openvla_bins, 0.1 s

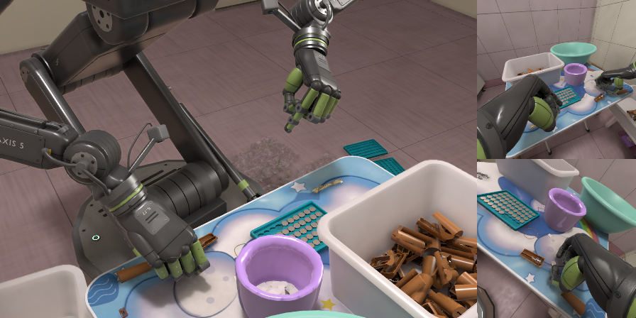R -82 164 826, 17 71 68, 75 36 -56, 7, tips 17 31 106, 18 63 108, 6 43 74, -10 40 66, -22 39 60. L 89 -57 911, -42 90 13, -48 -34 81, 0, tips 21 -44 81, 18 -48 125, 6 -44 75, -10 -40 66, -22 -39 60. Camera 624, 0 -81 -59

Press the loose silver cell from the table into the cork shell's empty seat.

128 127 128 118 119 129 21 128 128 128 128 128 128 128 128 128 128 128 128 128 128 128 128 128 128 128 128 128 0 128 128 128 128 128 128 128 128 128 128 128 128 128 128 128
